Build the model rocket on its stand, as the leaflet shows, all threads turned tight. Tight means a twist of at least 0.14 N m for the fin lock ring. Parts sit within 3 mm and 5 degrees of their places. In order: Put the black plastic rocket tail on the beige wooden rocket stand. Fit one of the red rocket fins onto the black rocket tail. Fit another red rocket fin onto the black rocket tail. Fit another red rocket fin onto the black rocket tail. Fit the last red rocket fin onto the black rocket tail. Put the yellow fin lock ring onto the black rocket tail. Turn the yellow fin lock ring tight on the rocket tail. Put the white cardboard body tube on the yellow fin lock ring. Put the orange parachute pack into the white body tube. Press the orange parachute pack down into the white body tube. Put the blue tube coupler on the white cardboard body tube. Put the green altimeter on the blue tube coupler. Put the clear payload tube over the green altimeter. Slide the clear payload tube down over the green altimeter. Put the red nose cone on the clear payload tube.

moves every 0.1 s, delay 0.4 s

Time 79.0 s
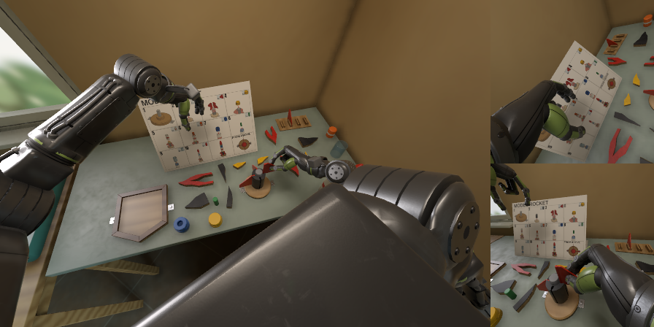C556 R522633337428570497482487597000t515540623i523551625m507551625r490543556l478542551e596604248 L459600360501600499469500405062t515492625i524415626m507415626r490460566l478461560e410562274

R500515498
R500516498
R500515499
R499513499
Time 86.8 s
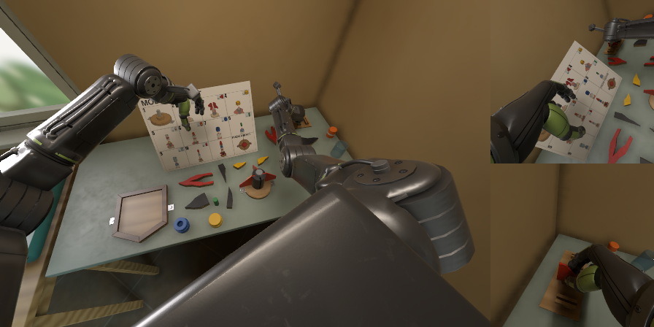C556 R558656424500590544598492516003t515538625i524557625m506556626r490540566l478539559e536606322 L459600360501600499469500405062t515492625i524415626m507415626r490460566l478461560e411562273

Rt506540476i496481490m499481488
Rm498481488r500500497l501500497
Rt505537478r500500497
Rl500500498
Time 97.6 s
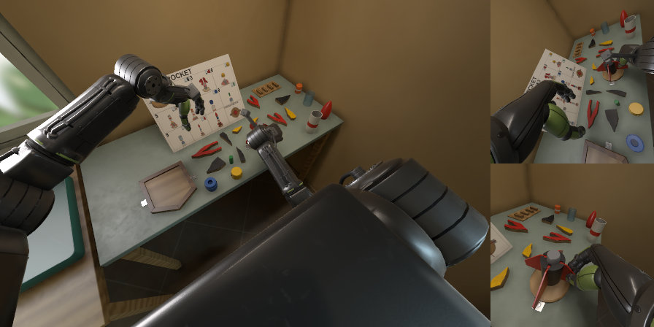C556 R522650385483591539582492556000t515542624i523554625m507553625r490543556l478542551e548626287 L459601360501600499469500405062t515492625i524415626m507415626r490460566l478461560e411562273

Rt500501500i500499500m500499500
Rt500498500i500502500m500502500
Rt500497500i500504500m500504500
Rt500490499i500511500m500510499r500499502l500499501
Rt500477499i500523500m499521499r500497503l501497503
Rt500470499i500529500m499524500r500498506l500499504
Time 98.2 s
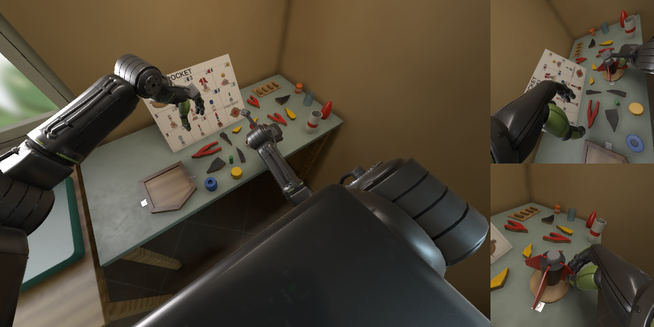C556 R522650385483591539582492556000t515540625i524554625m507554626r490543556l478542551e548626288 L459601360501600499469500405062t515492625i524415626m507415626r490460566l478461560e411562273

Rt500478500i500519500m499521500r500499504l501498504
Rl501499505
Rt500497500m500505500r500500502
Rr500500502
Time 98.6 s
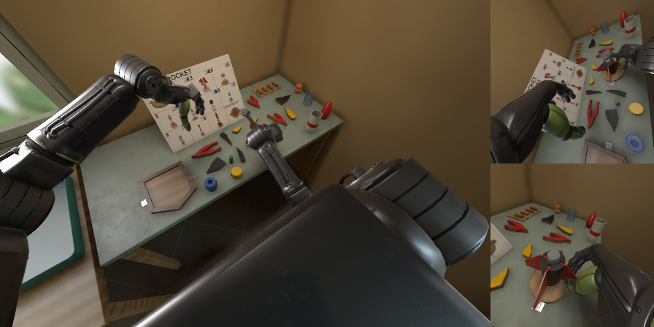C556 R522650385483591539582492556022t515529624i524567625m507566625r490541558l478541552e548626288 L459601360501600499469500405062t515492625i524415626m507415626r490460566l478461560e411562273

Rr500500502l500500502
R500493499r500500502
R500483499r500500502
R500474499
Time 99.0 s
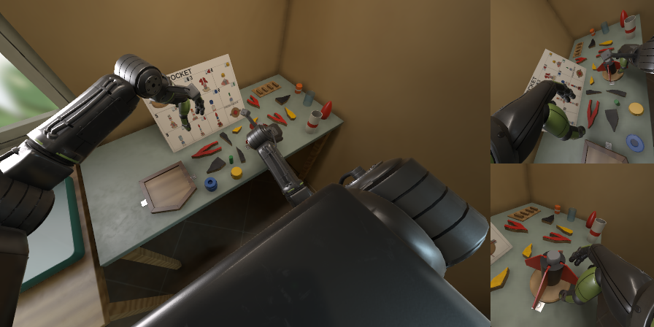C556 R522650385483591539582492556064t515507624i524586625m506586625r490540563l479539558e548626288 L459601360501600499469500405062t515492625i524415626m507415626r490460566l478461560e411562273

R499470499
R500470498500497500500
R501473498500491500500
R502474497500485500500e520496507
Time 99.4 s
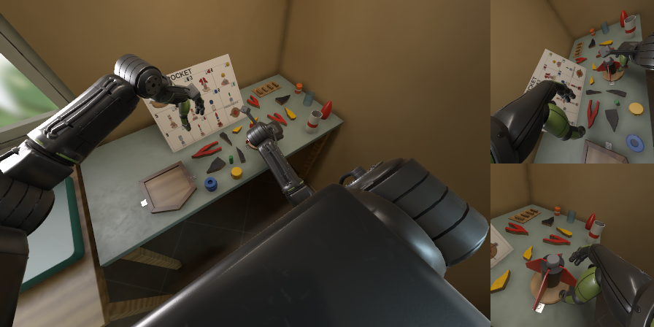C556 R522645385483591539582492557064t515507624i524586625m506586625r490540565l478539560e548625288 L459601360501600499469500405062t515492625i524415626m507415626r490460566l478461560e411562273

R504474494500483499500e526495505
R506475490500482500500
R507477486500482500500
R508480483500482500500 L499499498
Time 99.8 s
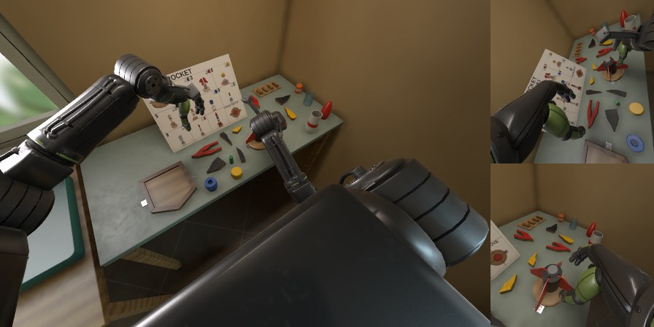C556 R522633385479591537577492564064t515507624i524586625m506586625r490540566l478539560e549624291 L459601360501600499469500405062t515492625i524415626m507415626r490460566l478461560e411562273

R510484480500482500500
R510489479500483500500
R509494480500485500500
R506498486500490500500
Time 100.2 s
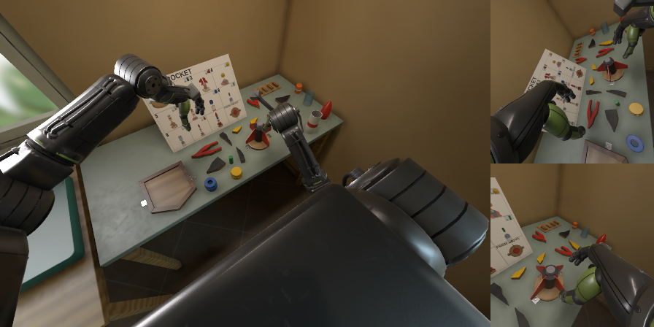C556 R524623380471591530556491582064t515507624i524586625m506586625r490540566l478539560e560622291 L459601360501600499469500405062t515492625i524415626m507415626r490460566l478461560e411562273

R503499494500496500500
R500499498
hold
hold
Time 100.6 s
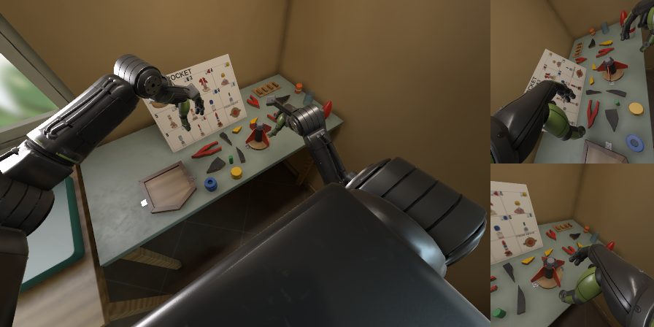C556 R528620371465591522535491593064t515507624i524586625m506586625r490540566l478539560e573620286 L459601360501600499469500405062t515492625i524415626m507415626r490460566l478461560e410562273

hold
B501500501
B505497509
B512491524
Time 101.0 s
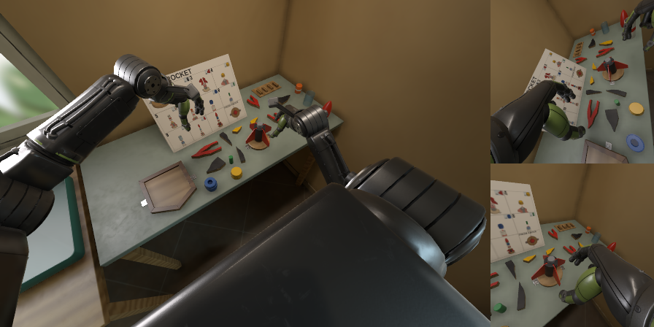C556 R528620371464591521533491594064t515507624i524586625m506586625r490540566l478539560e575619284 L459601360501600499469500405062t515492625i524415626m507415626r490460566l478461560e411562273

B521484541
B529480555
B534477563
R499500502500499500500 B536476567
B535477564
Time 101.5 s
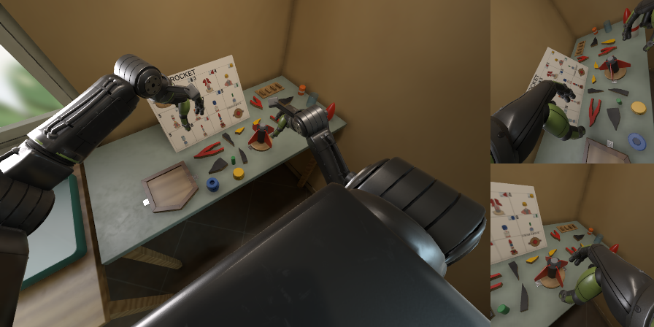C556 R528619372464591522534491594064t515507624i524586625m506586625r490540566l478539560e575620286 L459600361501600500469500405062t515492625i524415626m507415626r490460566l478461560e411562275

B531479559
B525483547
B517489532
B507495514
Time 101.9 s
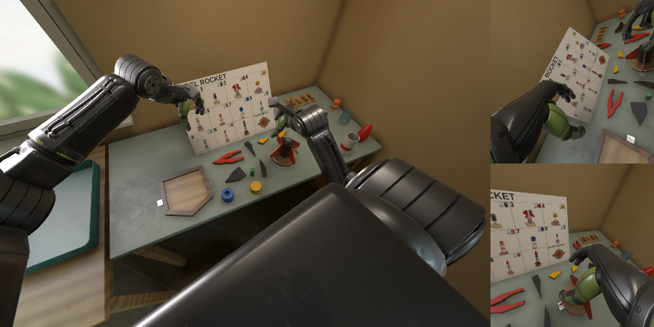C557 R528620371464591521533492594064t515507624i524586625m506586625r490540566l478539560e574619284 L459601360501600499469500405062t515492625i524415626m507415626r490460566l478461560e410562273

hold
hold
hold
hold
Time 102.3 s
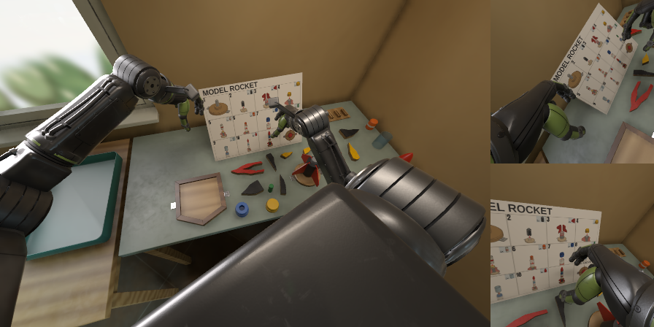C557 R528620370464591521533491594064t515507624i524586625m506586625r490540566l478539560e575619282 L459601359502600499469500405062t515492625i524415626m507415626r490460566l478461560e410562271

hold
hold
hold
hold
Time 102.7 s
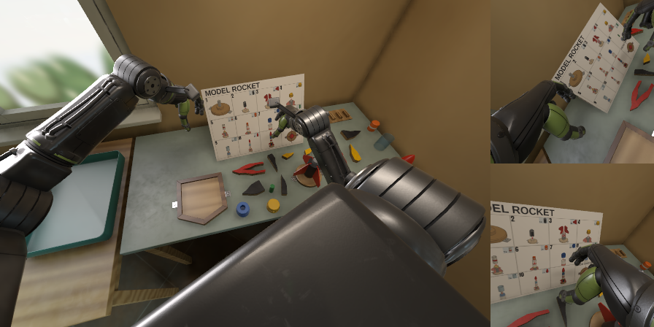C556 R528619371464591521533491594064t515507624i524586625m506586625r490540566l478539560e575619285 L459600360501600500469500405062t515492625i524415626m507415626r490460566l478461560e410562274

hold
R499499488499492498500
R499501478498482496500
R499504468498474495500
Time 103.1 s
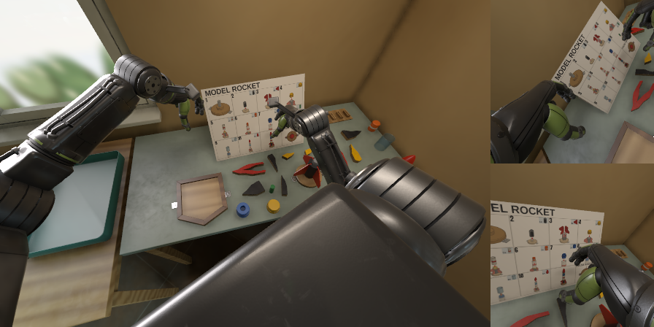C556 R528620371464591521533491594064t515507624i524586625m506586625r490540566l478539560e575619284 L459601360501600499469500405062t515492625i524415626m507415626r490460566l478461560e411562273

R499506462499470494500
R498507460499468493500
R497508459500467493500
R497510460501468493500
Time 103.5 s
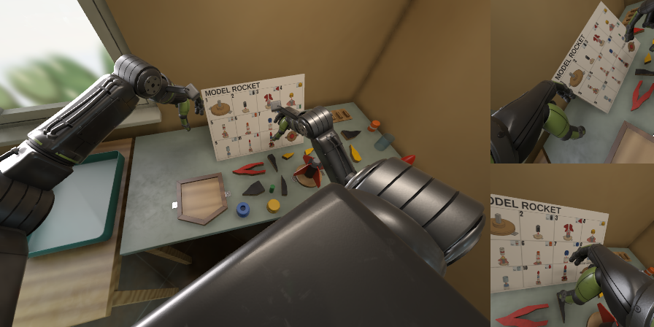C556 R528620366464592515520492598064t515507624i524586625m506586625r490540566l478539560e580617282 L459601360501600499469500405062t515492625i524415626m507415626r490460566l478461560e411562273

R497512460501468493500
R497513460502468493500
R498514460503467493500
R498517461504467494500
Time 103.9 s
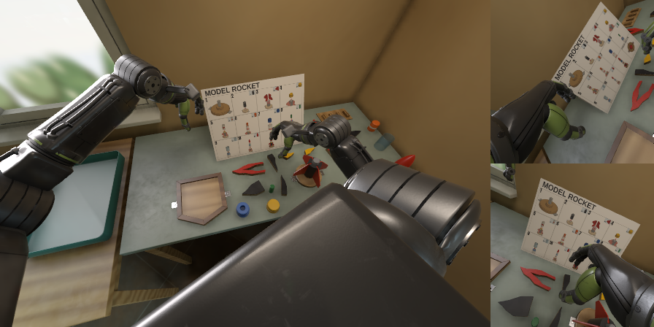C556 R527624349471596498473493596064t515507624i524586625m506586625r490540566l478539560e594608273 L459600360501600499469500405062t515492625i524415626m507415626r490460566l478461560e410562274

R497520462504468495500
R497523464505468495500
R498526467506468496500
R499530473506468497500e506490511
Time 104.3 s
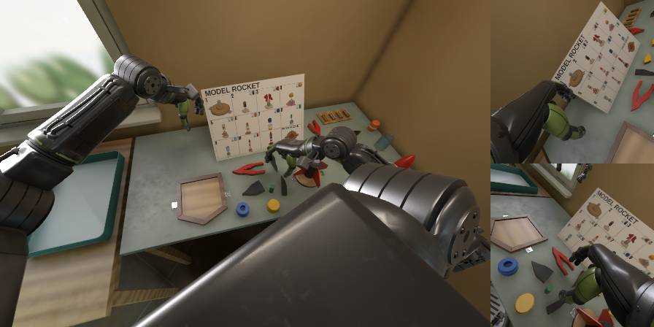C556 R527630331484598490430496571064t515507624i524586625m506586625r490540566l478539560e605597268 L459601360501600499469500405062t515492625i524415626m507415626r490460566l478461560e410562274

R499533480506470497500
R499530488505477498500
R499523495503486499500
R500512498502494500500
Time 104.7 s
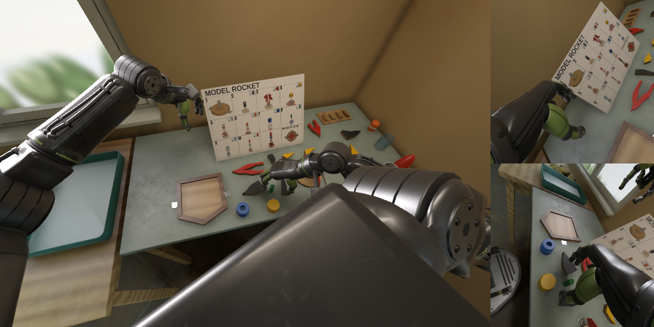C556 R526640316496600493405498530064t515507624i524586625m506586625r490540566l478539560e610589268 L459601360501600499469500405062t515492625i524415626m507415626r490460566l478461560e410562274

R500503498
hold
hold
hold
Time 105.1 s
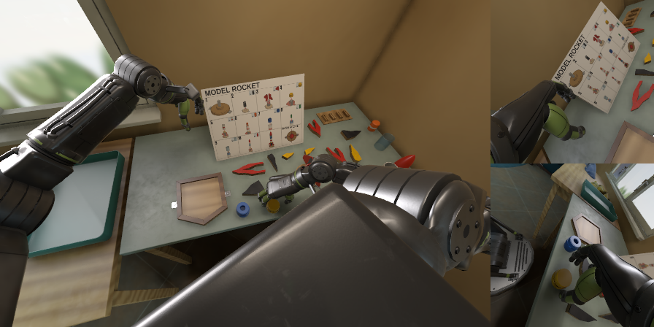C556 R526653311500600499400500496064t515507624i524586625m506586625r490540566l478539560e610589275 L459601360501600499469500405062t515492625i524415626m507415626r490460566l478461560e410562274

hold
hold
hold
R499500500
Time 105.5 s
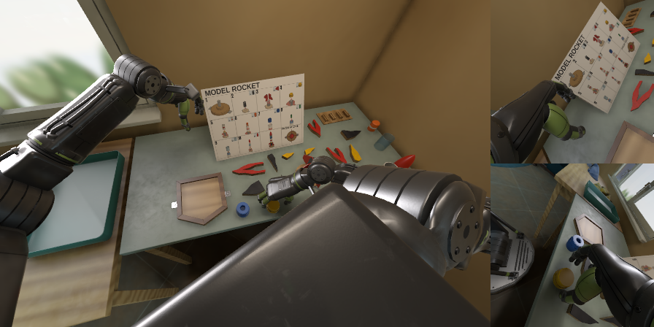C556 R526654311500600500400500495064t515507624i524586625m506586625r490540566l478539560e610589275 L459600360501600499469500405062t515492625i524415626m507415626r490460566l478461560e410562274

hold
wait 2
R498504500t500506500i500495500m500495500
R497510501
R498513500t500505500i500495500m500495500
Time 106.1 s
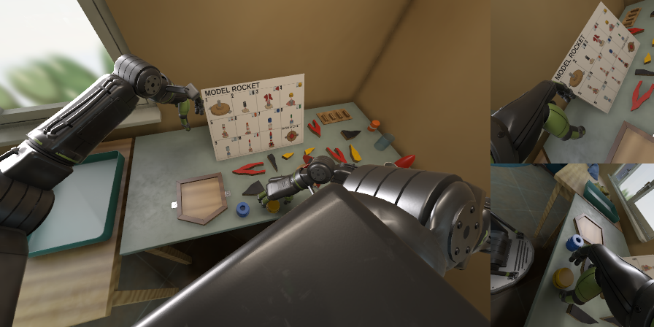C556 R526655311500600500400500495064t515507624i524586625m506586625r490540566l478539560e610589275 L459600360501600499469500405062t515492625i524415626m507415626r490460566l478461560e410562274

R500511499t500504500i500495500m500495500
R500506499t500504500i500495500m500495500
Rt500504500i500495500m500495500
Rt500504500i500495500m500495500
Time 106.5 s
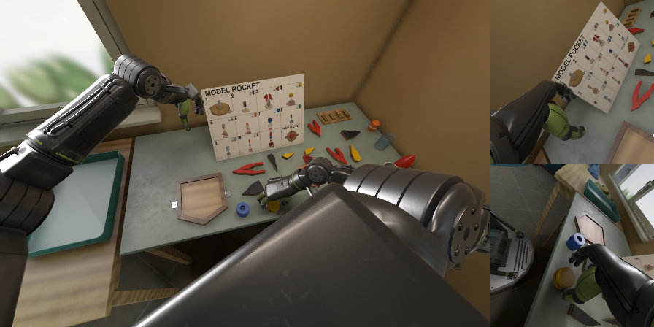C556 R525658312500600500400500495055t515512624i524582625m506582625r490540566l478539560e609590275 L459600360501600499469500405062t515492625i524415626m507415626r490460566l478461560e410562274

Rt500504500i500495500m500495500
Rt500504500i500495500m500495500
Rt500499500i500499500m500495500
Rm500498500
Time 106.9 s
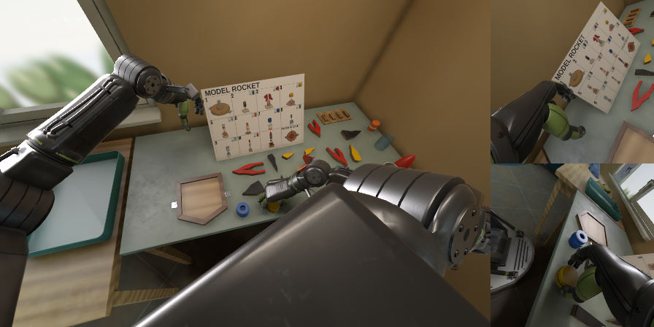C556 R525661312500600500400500495044t515517624i524576626m506576625r490540566l478539560e608592275 L459600360501600499469500405062t515492625i524415626m507415626r490460566l478461560e410562274

Rt500509499i499495499m500497499l501500499
Rt501518497i499491498m500495498r500500497l501500497
Rm500494498
Rt501516497i499491498m500493497r500500497l501500497
